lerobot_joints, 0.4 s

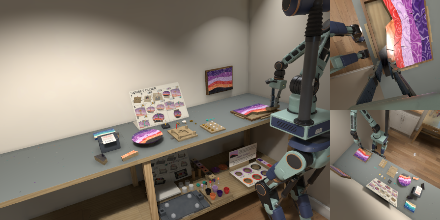R joints 91 38 71 131 -46 43 -76, 351 -157 79, 7 8 -99, 100 -2 7, 22. Torso joints 362. Base. Camera -758 1149 648, 88 -35 -33, -40 -91 -11
{"j1.pos": 90.9, "j2.pos": 37.8, "j3.pos": 71.5, "j4.pos": 131.2, "j5.pos": -46.5, "j6.pos": 43.0, "j7.pos": -76.4, "grip.pos": 16, "t1.pos": 362.1, "forward.pos": 0.0, "left.pos": 0.0, "turn_left.pos": 0.0}

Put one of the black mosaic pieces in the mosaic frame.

{"j1.pos": 90.6, "j2.pos": 38.5, "j3.pos": 70.1, "j4.pos": 131.6, "j5.pos": -47.7, "j6.pos": 41.4, "j7.pos": -76.3, "grip.pos": 0, "t1.pos": 362.1, "forward.pos": 0.0, "left.pos": -0.1, "turn_left.pos": 0.0}
